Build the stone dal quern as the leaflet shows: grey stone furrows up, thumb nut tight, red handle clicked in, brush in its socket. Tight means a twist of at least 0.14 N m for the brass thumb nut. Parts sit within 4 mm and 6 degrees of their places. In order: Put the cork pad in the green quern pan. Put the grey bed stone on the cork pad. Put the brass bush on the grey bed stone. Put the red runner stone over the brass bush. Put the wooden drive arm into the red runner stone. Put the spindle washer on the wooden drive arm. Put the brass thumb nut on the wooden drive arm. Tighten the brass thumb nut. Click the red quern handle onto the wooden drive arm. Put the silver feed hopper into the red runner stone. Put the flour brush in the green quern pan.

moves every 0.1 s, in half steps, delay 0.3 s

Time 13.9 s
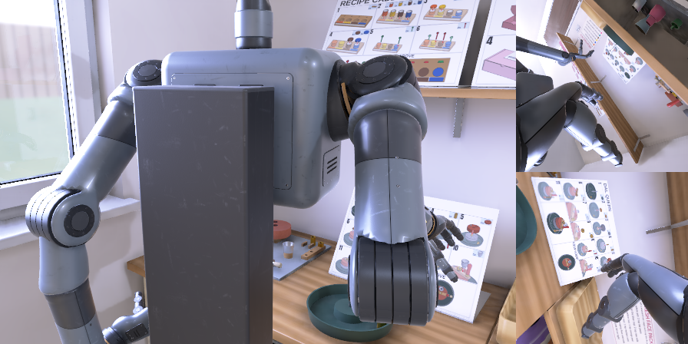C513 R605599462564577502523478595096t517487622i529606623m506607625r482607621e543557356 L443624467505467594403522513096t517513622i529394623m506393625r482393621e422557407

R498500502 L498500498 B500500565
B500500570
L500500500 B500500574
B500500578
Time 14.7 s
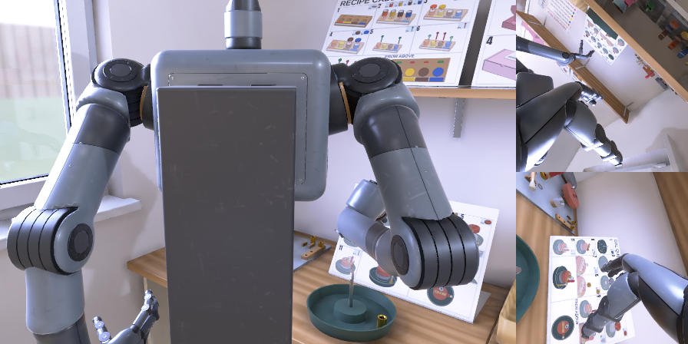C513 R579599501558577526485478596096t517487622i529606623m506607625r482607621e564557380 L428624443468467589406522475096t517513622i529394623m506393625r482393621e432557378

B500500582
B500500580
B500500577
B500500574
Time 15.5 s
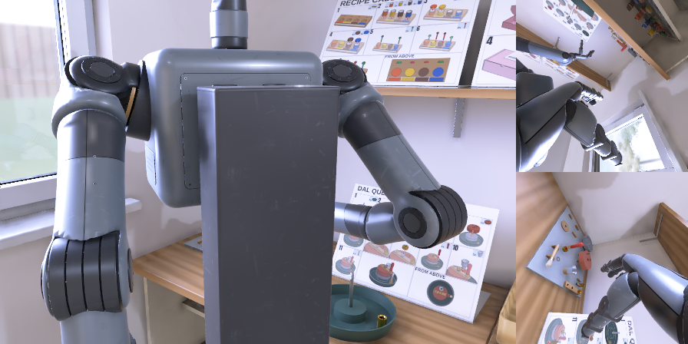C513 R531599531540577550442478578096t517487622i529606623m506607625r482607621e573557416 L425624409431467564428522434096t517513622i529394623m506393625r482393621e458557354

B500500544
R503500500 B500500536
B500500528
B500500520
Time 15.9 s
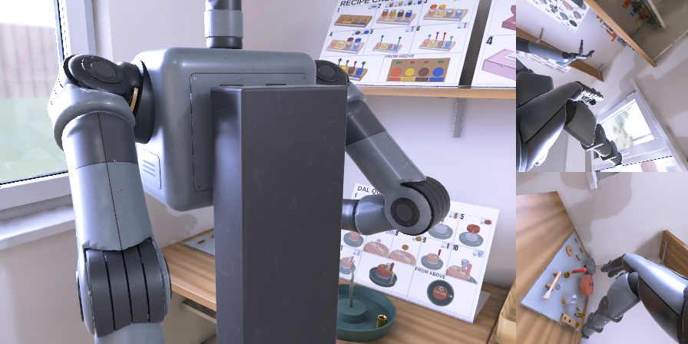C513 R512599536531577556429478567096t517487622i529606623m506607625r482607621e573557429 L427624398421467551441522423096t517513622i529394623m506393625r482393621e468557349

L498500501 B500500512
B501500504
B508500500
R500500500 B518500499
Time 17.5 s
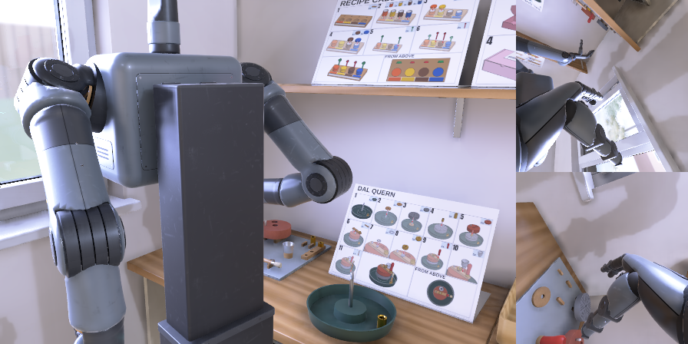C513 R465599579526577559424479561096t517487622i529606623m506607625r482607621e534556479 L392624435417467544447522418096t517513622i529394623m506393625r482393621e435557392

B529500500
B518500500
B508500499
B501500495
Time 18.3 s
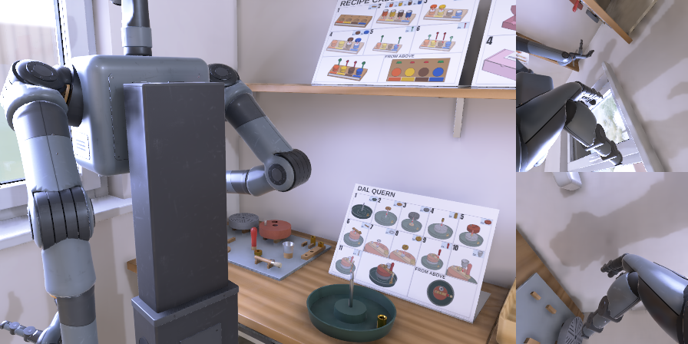C513 R451599596526577559424478562096t517487622i529606623m506607625r482607621e521556493 L377624452417467545447522418096t517513622i529394623m506393625r482393621e421557407

L500500503 B500500448
B500500441
B500500434
R501500499 L500500500500502500500 B500500429
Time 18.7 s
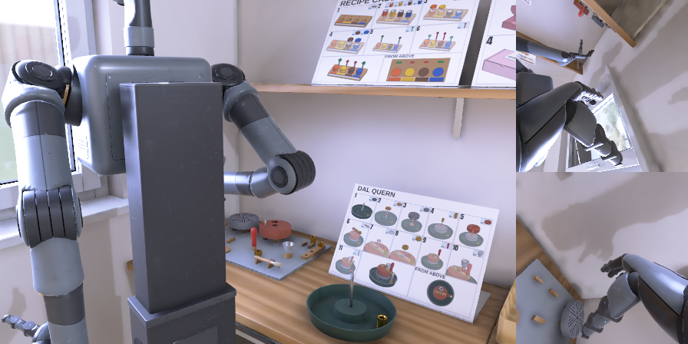C513 R465599595533577555432479570096t517487622i529606623m506607625r482607621e522556483 L375624460423467554438522425096t517513622i529394623m506393625r482393621e412557411

L499500502 B500500424
R500500500500502500500 B500500421
B500500419
B500500419
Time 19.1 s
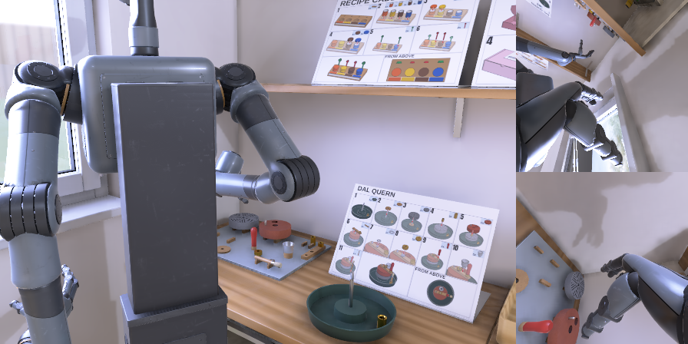C513 R488599588543577548447478582096t517487622i529606623m506607625r482607621e521556466 L373624474436467569423522440096t517513622i529394623m506393625r482393621e398557419

B500500420
B500500422
B500500425
B500500430
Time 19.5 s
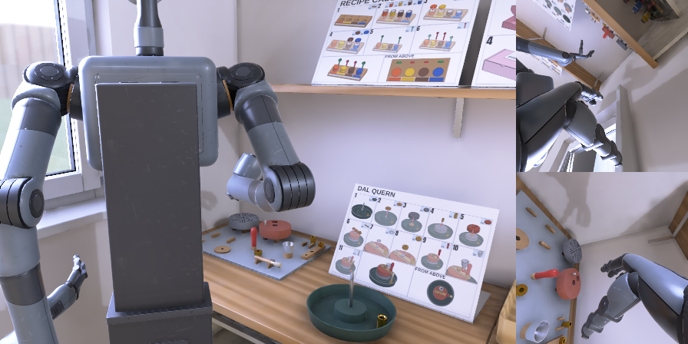C513 R513599574553577535470478593096t517487622i529606623m506607625r482607621e515556447 L374624492454467583411522460096t517513622i529394623m506393625r482393621e385557432

B500500437
B500500444
R500500502 B500500451
B500500459
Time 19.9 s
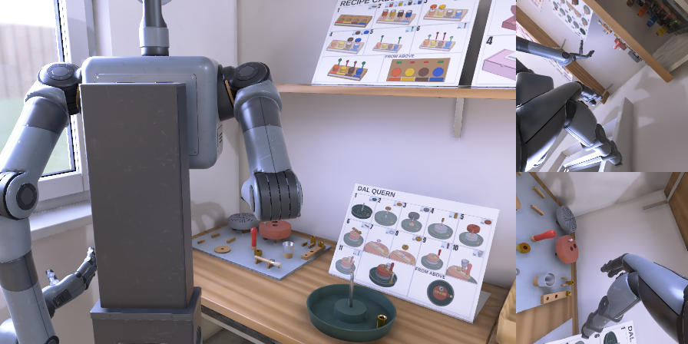C513 R532599556560577523491478597096t517487622i529606623m506607625r482607621e507556433 L378624507474467591404522480096t517513622i529394623m506393625r482393621e377557445

B500500469
B500500480
R500500502500498500500 B500500490
R498500502 L498500498500498500500
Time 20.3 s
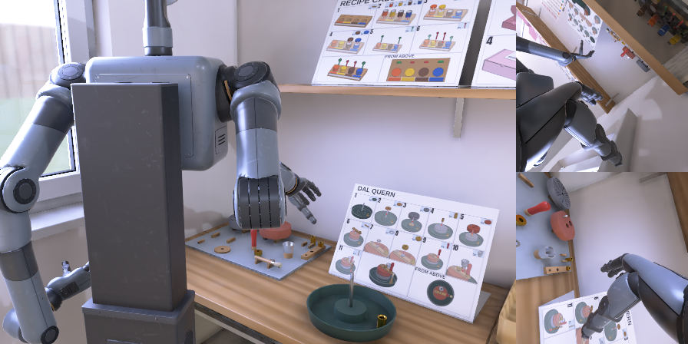C513 R543599543563577514505478598096t517487622i529606623m506607625r482607621e501556425 L383624516487467593403522494096t517513622i529394623m506393625r482393621e373557454

hold
L500500500
hold
hold
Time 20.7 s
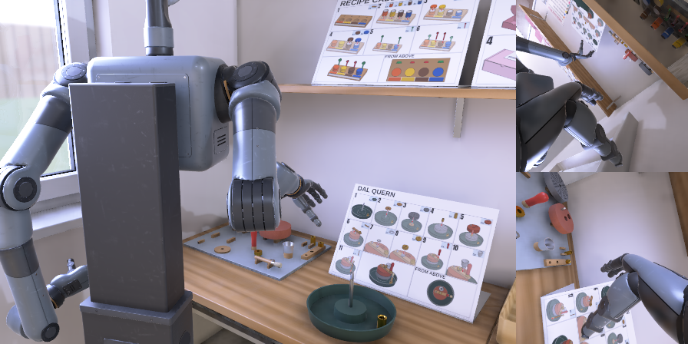C513 R544599540563577513506478597096t517487622i529606623m506607625r482607621e500556424 L384624517489467594403522496096t517513622i529394623m506393625r482393621e373557455

E493500
E473502
E442504
E409506
E380507
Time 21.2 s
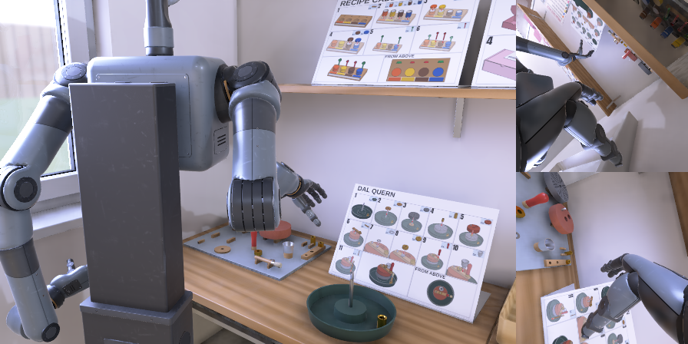C513 R544599540563577513506478597096t517487622i529606623m506607625r482607621e500556424 L384624517489467594403522496096t517513622i529394623m506393625r482393621e373557455

E361508
E352509
E356509
E371508
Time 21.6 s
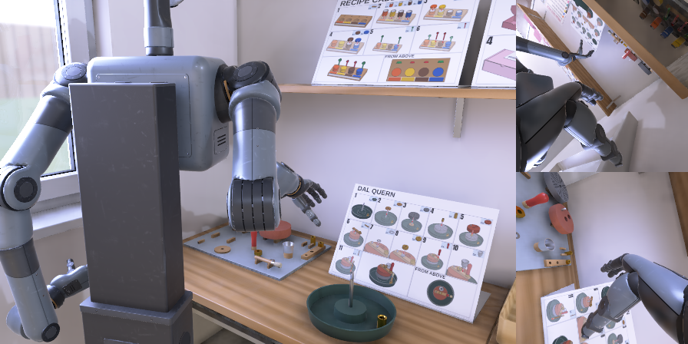C513 R544599540563577513506478597096t517487622i529606623m506607625r482607621e500556424 L384624517489467594403522496096t517513622i529394623m506393625r482393621e373557455

E397506
E430504
hold
hold
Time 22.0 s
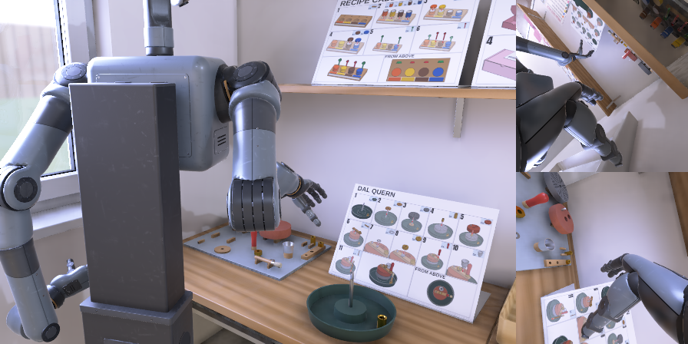C513 R544599540563577513506478597096t517487622i529606623m506607625r482607621e500556424 L384624517489467594403522496096t517513622i529394623m506393625r482393621e373557455

hold
hold
hold
hold
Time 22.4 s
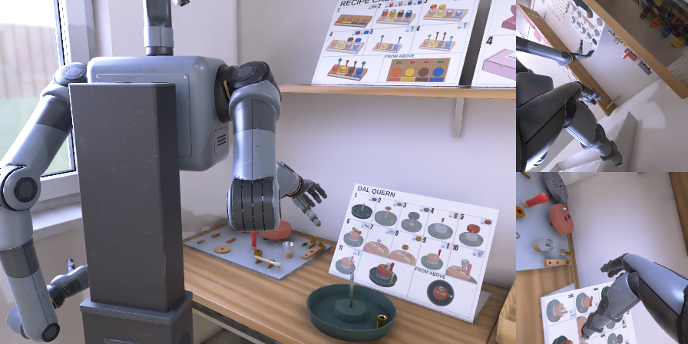C513 R544599540563577513506478597096t517487622i529606623m506607625r482607621e500556424 L384624517489467594403522496096t517513622i529394623m506393625r482393621e373557455

hold
Rm500499500
Rm500485500r501492501
Rm500453486r503463497
Ri500499500m500445466r505438472
Rm500459455r504447451
Rm500483466r501474456
Rr500494477
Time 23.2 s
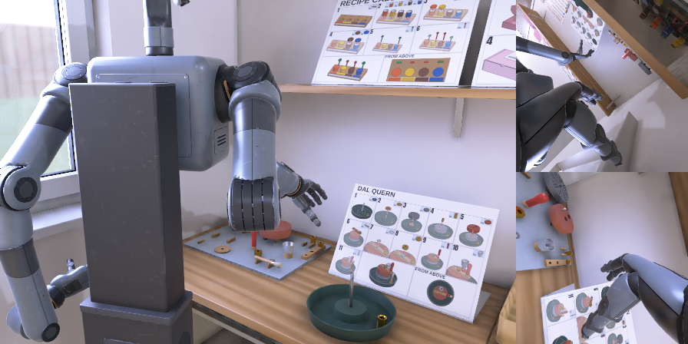C513 R544599540563577513506478597085t517487622i529606624m506572618r484580621e500556424 L384624517489467594403522496096t517513622i529394623m506393625r482393621e373557455

Rm500499494r500498492
Rr500500495
R489506509500502506500t500505502i499490502r500501496
R467516523501504517500t500511502i499484500
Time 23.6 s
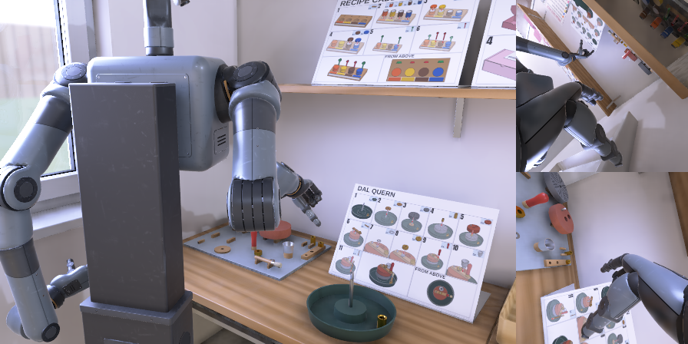C513 R544599540563577513506478597071t517487622i529605624m506544576r487539572e500556424 L384624517489467594403522496096t517513622i529394623m506393625r482393621e373557455

R448524535502506526500i499485498
R439528543502508532500t500511500i499489492
R433530547503510535500t500510495e500538544
R433530547503510535500t500510491i500497494e512536544
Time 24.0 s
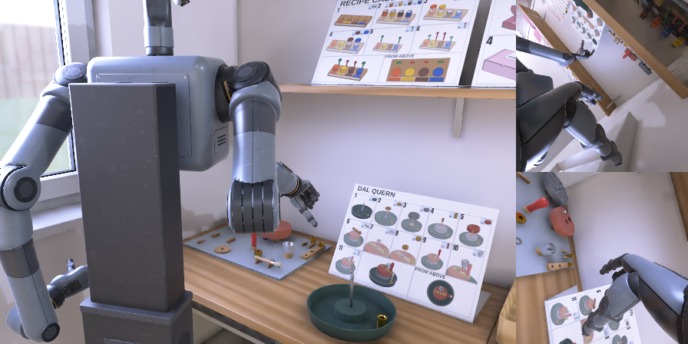C513 R539601543556582512510478597057t517495624i528591625m506544575r487540567e499561428 L384624517489467594403522496096t517513622i529394623m506393625r482393621e373557455

R434530545502508537500t500508496i500496498r500500499e519534544
R434530545502508537500t500512502i499487496m500499498r500500497e514530545
R436532546503510535500t500499500i500500499m500499500r500501500e516528546
R436532546503510535500t500500497i500501500r500500501e512526544
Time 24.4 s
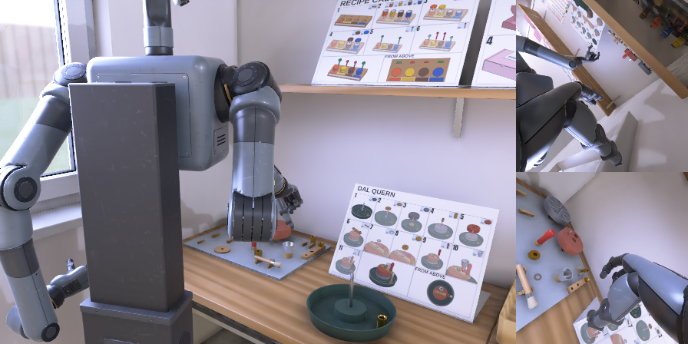C513 R524608554535593511523481595039t517508618i527583616m506544575r487540567e500569438 L384624517488467594403522496096t517513622i529394623m506393625r482393621e373557455

R434532545503508535500t500506497i500497500m500500499r500500499e512524544
R434532545503508535500t500499496i500503500m500500501r500500501e514520545
R436532546503508535500t500502500i500497499m500500499r500500499e521518545
R437532544502510537500t501506500i500493498m500500497r500500497e525516546
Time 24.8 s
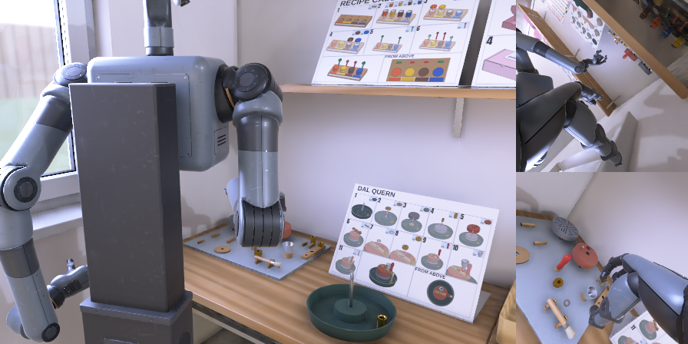C513 R509615564509599511534486593033t517512617i527579615m506543574r487540567e503575448 L384624517489467594403522496096t517513622i529394623m506393625r482393621e373557455

R437534544503510535500t500496498i500504500m500500501r500500501e519514544
R439532543504508533500r500500502e513512542
R445528538502506530500e506510538
R453524533502506526500e502508532
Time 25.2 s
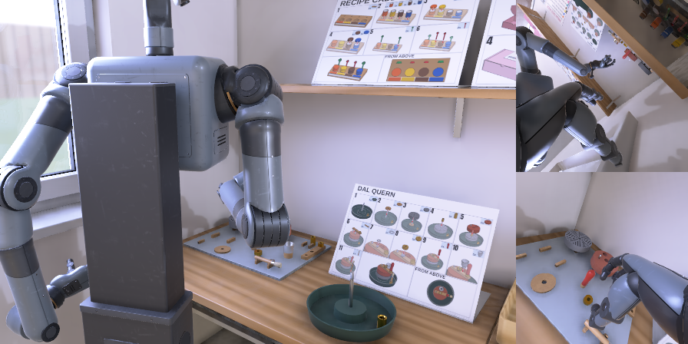C513 R493623574484598513543495590024t518517616i526573614m506543572r487540564e507578458 L384624517489467594403522496096t517513622i529394623m506393625r482393621e373557455

R462520525502506520500t500499500e504506527
R473514518501504515500e508504520
R486508510501502509500e507502511
Re503500503
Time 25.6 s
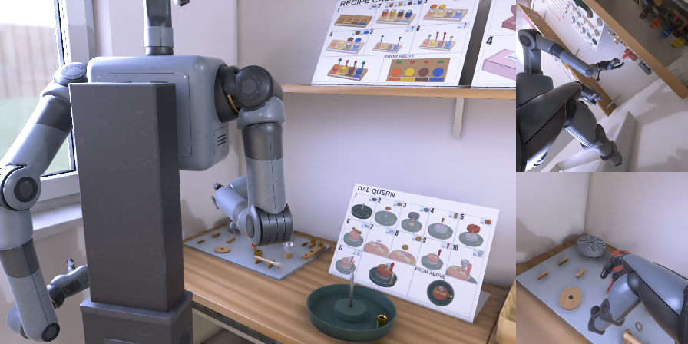C513 R481629582465592516548503588036t517510614i527582615m506543575r487540567e508580466 L384624517489467594403522496096t517513622i529394623m506393625r482393621e373557455

hold
R500498500
hold
hold
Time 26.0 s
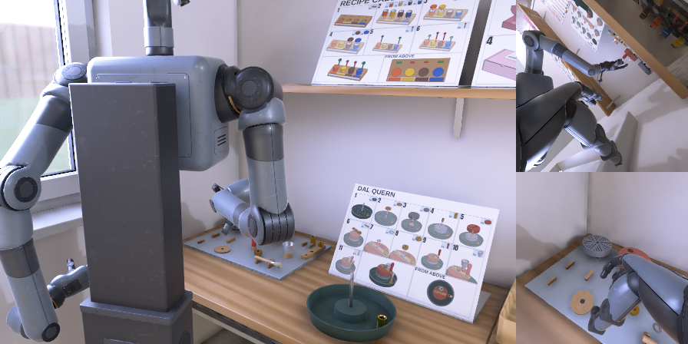C513 R478630584460590517549505587036t517510614i527582615m506543575r487540567e509580467 L384624517489467594403522496096t517513622i529394623m506393625r482393621e373557455

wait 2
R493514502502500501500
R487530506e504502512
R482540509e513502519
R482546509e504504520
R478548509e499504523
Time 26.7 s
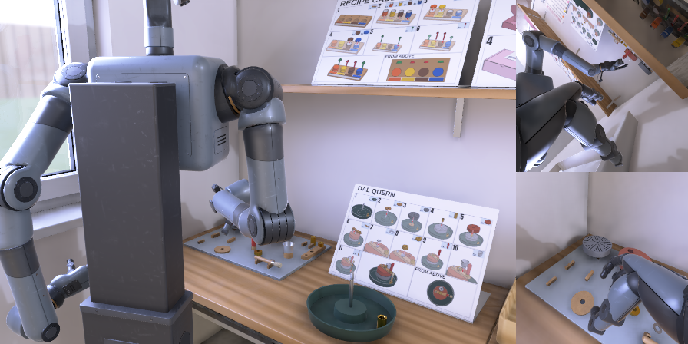C513 R477632584460590518549505587036t517510614i527582615m506543575r487540567e509581468 L384624517489467594403522496096t517513622i529394623m506393625r482393621e373557455

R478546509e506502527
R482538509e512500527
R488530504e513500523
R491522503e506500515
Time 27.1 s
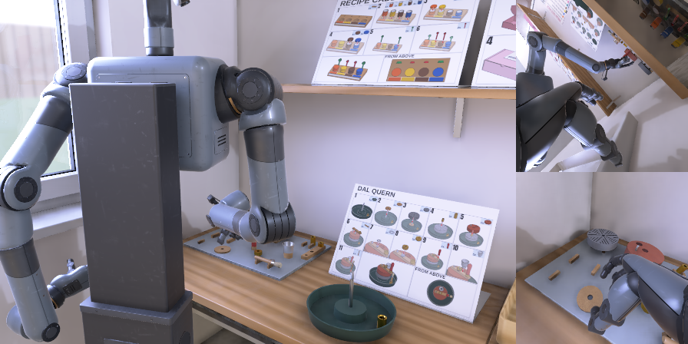C513 R473642586460590518549505587036t517510614i527582615m506543575r487540567e510581474 L384624517489467594403522496096t517513622i529394623m506393625r482393621e373557455

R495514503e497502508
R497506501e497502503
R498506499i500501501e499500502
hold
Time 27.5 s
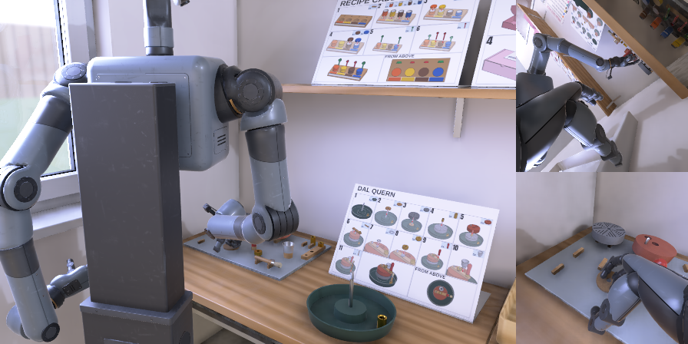C513 R470648587460590518549504587036t517510614i527582614m506543575r487540567e511581478 L384624517489467594403522496096t517513622i529394623m506393625r482393621e373557455

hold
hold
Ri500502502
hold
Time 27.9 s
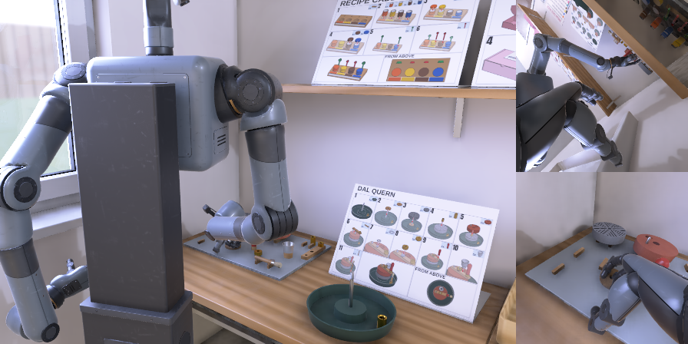C513 R470648587460590519549504587036t517510614i527582614m506543575r487540567e511581478 L384624517489467594403522496096t517513622i529394623m506393625r482393621e373557455

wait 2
Ri500502501
R500506500
R501500498i500503501
R508488496
R517470493
R525448489i500499499
R528438486
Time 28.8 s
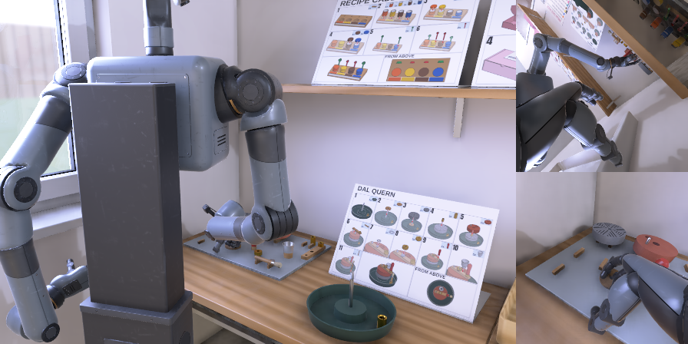C513 R470648587460590518549504587037t517510614i527583616m506543575r487540567e512581477 L384624517488467594403522496096t517513622i529394623m506393625r482393621e373557455

R527438488e535490482
R524448491500500500500e532490486
R517460493e523492489
R512474496
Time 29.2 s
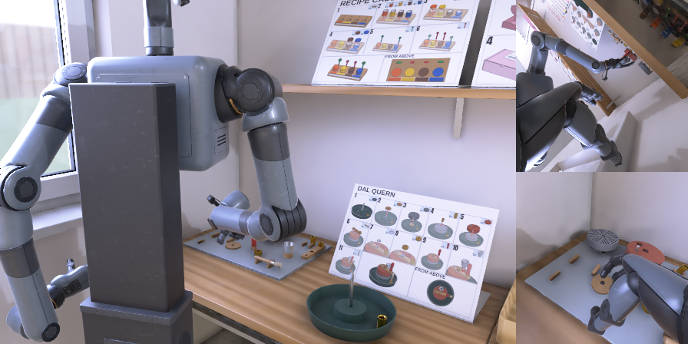C513 R475636585460590518549504587037t517510614i527583615m506543575r487540567e519580472 L384624517489467594403522496096t517513622i529394623m506393625r482393621e373557455

hold
hold
R500500500
hold
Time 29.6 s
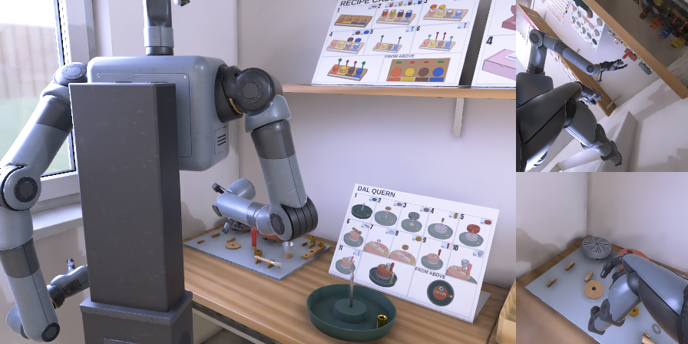C513 R479629583460590518549504587037t517510614i527583615m506543575r487540567e522578471 L384624517489467594403522496096t517513622i529394623m506393625r482393621e373557455

hold
R500500500
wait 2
R501500503500510500500
R503500503500522500500
R503500503499528497500
R503502503499530497500
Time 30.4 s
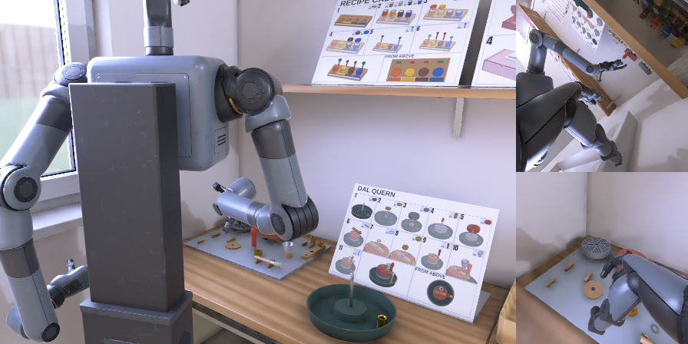C513 R479629583460590518550504587037t517510614i527583615m506543575r487540567e521579470 L384624517489467594403522496096t517513622i529394623m506393625r482393621e373557455

R503502505499532497500e456508504
R504500506499532497500e472506514
R504500506499532497500e487504521
R504500506498532499500e493504527
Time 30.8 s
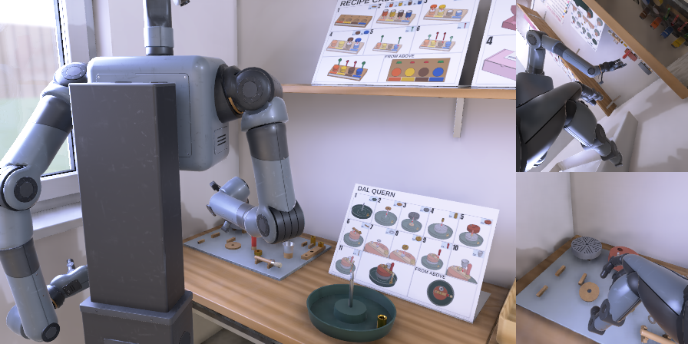C513 R480629585465590526567505574037t517510614i527583615m506543575r487540567e511581470 L384624517488467594403522496096t517513622i529394623m506393625r482393621e373557455

R504500506498530499500e496504530
R504502506497528497500e498504531
R503500505499524497500e497502528
R501500503498520499500e497500522
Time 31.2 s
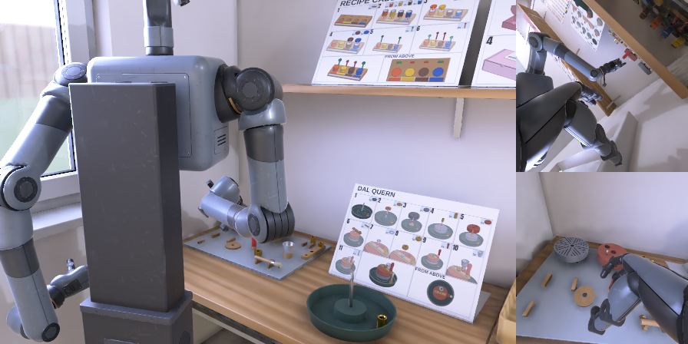C513 R481629586473591532583505556037t517510614i527583615m506543575r487540567e509582475 L384624517489467594403522496096t517513622i529394623m506393625r482393621e373557455

R501500503498514499500
R501500503498508499500e504500514
R502500501500504500500e509500511
R502500501
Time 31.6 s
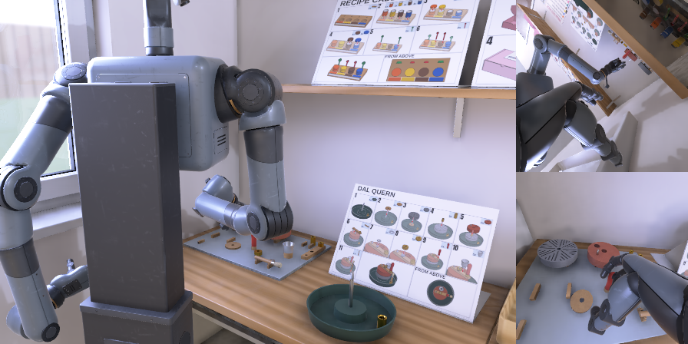C513 R482629587480592535591504541037t517510614i527583615m506543575r487540567e508582480 L384624517489467594403522496096t517513622i529394623m506393625r482393621e373557455

hold
hold
hold
hold
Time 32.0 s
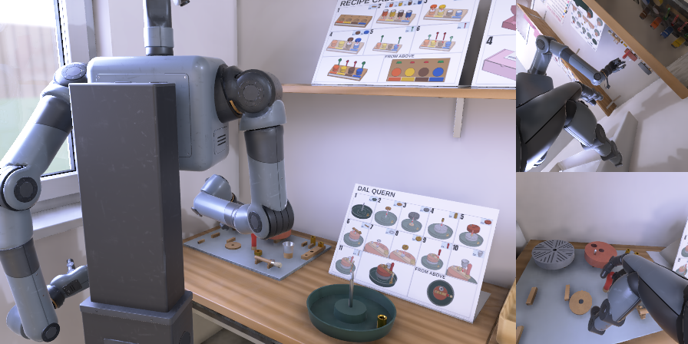C513 R482629587481592535592504538037t517510614i527583615m506543575r487540567e509582481 L384624517489467594403522496096t517513622i529394623m506393625r482393621e373557455

hold
R496514505e508500515
R492530512e519498532
R492542518499500497500e525494546
R491548520e514494547
R491550520e497498535
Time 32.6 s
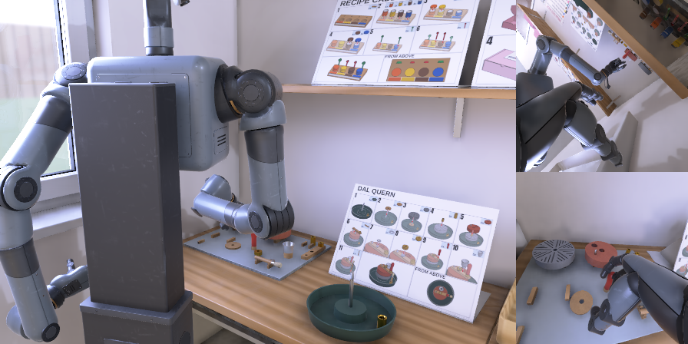C513 R482631588481592535592504538037t517510614i527583615m506543575r487540567e511582484 L384624517489467594403522496096t517513622i529394623m506393625r482393621e373557455

R490548518e485500527
R491540514e484498522
R494532513e487498519
R497524509500502500500e490500516
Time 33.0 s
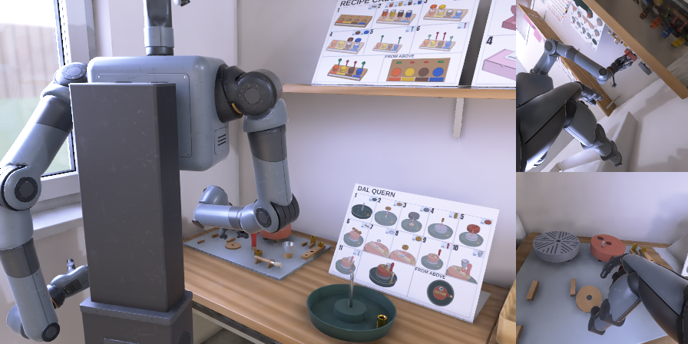C513 R480642593483592535592503538037t517510614i527583615m506543575r487540567e511581492 L384624517489467594403522496096t517513622i529394623m506393625r482393621e373557455

R498516506
R499506504
hold
hold
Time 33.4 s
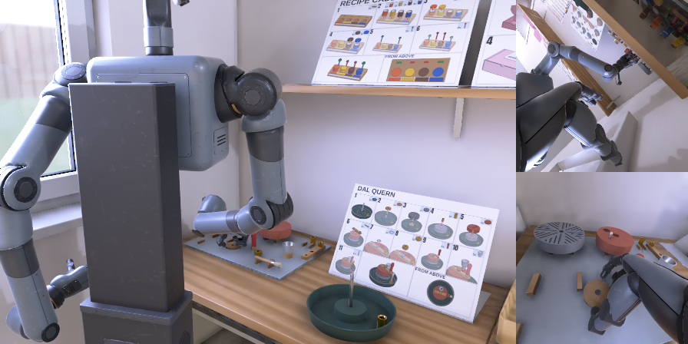C513 R478648595483592535593503537037t517510614i527583615m506543575r487540567e509581496 L384624517488467594403522496096t517513622i529394623m506393625r482393621e373557455

hold
hold
R500502500
R500506500
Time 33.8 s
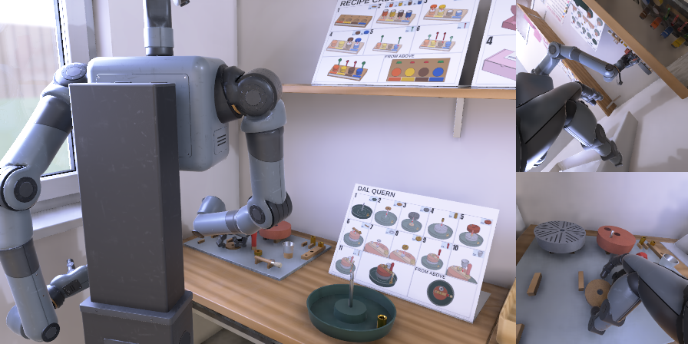C513 R478649595483592535593503537037t517510614i527583615m506543575r487540567e509581496 L384624517489467594403522496096t517513622i529394623m506393625r482393621e373557455

R500506500
R500508500
R500508500
hold
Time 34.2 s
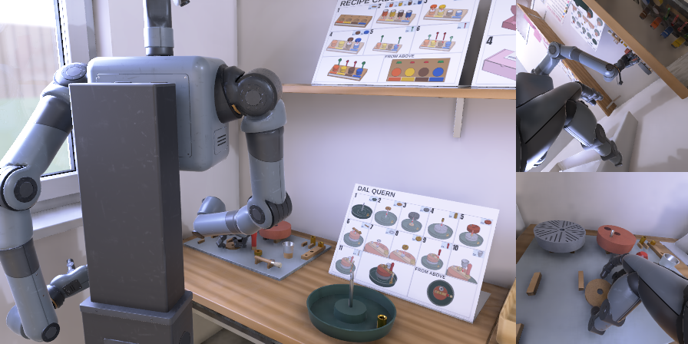C513 R478649595483592535593503537037t517510613i527583615m506543575r487540567e509581496 L384624517489467594403522496096t517513622i529394623m506393625r482393621e373557455

hold
Rt499499501
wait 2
Rt500505495i500495494
R500508500
Ri500495495
R502502501t500500502i500499502m500500499
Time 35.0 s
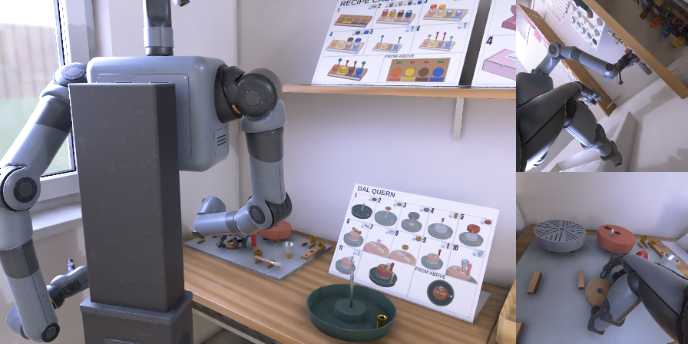C513 R478649595482592535593504537036t517511613i527583615m506543575r487540567e509581496 L384624517489467594403522496096t517513622i529394623m506393625r482393621e373557455

R503504499t500502502i500496502m500500498r500500498
Ri500497502m500500497r500500497
R500508500t500504498i500496498m500500497r500500497
Rm500500497r500500497
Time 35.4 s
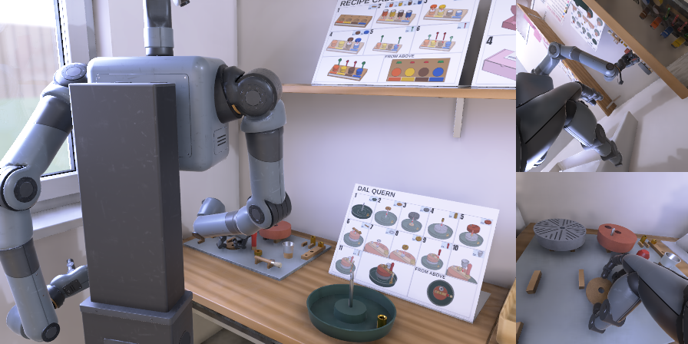C513 R478650595483592535593503537031t518514610i527579611m506543575r487540567e509581496 L384624517488467594403522496096t517513622i529394623m506393625r482393621e373557455

Rt500504499m500500497
hold
hold
R501490498
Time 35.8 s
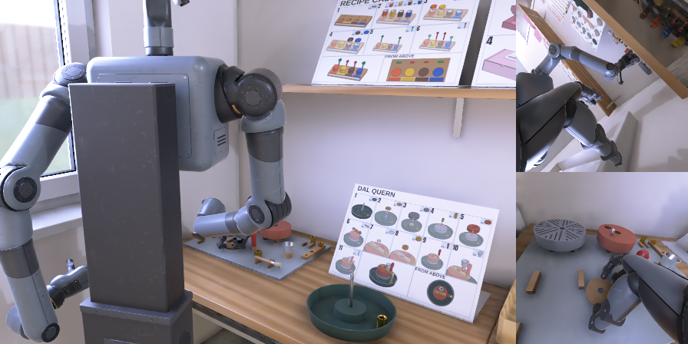C513 R478650595483592535593503537031t517514609i527579610m506543571r487540563e508581497 L384624517489467594403522496096t517513622i529394623m506393625r482393621e373557455

R501472498
R505450497t500505499m500501499r500501499
R511436493i500495499m500501498r500501498e527498488
R522430480500508500500e529498482
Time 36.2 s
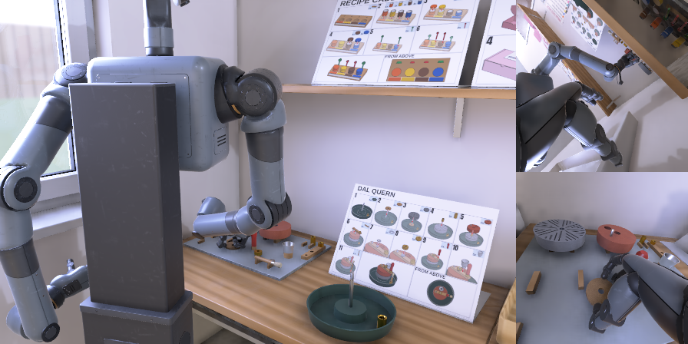C513 R478648595483592535593503537030t517514610i527578610m506543569r487540562e509581495 L384624517489467594403522496096t517513622i529394623m506393625r482393621e373557455

R534428469500518500500t501506499i500494499m500500498r500501498e518500470
R545426460500524500500t501506498i500494498m500500498r500501498e513502462
R551420456500526500500t500508498i499493498m500500498r500501498
R544436464500522500500t500502499i500496500m500499508r500498507
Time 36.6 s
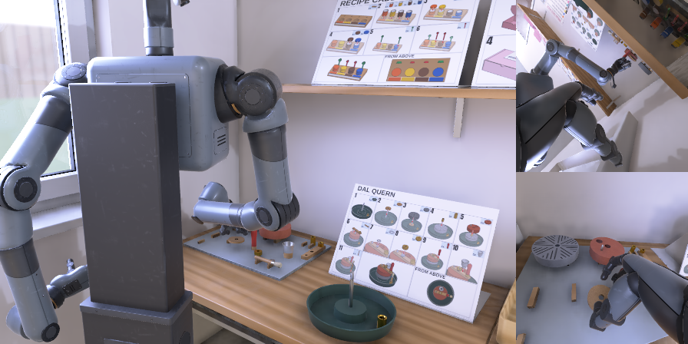C513 R483633591485592536595503531024t517519609i526574609m506544567r487542560e514581490 L384624517489467594403522496096t517513622i529394623m506393625r482393621e373557455

R521470482t499500500i500496501
Rt500500501i500497501
Rt500502501i500496501
Rt500504500i500495500r500500501
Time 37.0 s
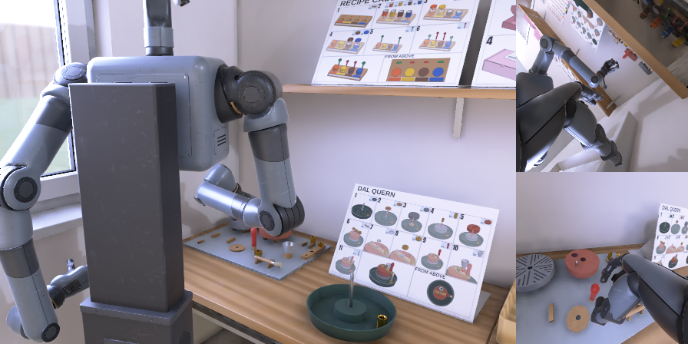C513 R491620584489592538598504518015t517523607i526567608m506543572r487540564e516581484 L384624517489467594403522496096t517513622i529394623m506393625r482393621e373557455

Rt500505500i500495500
Ri500495500
Rt500503500i500495500
Rt500503500i500495500
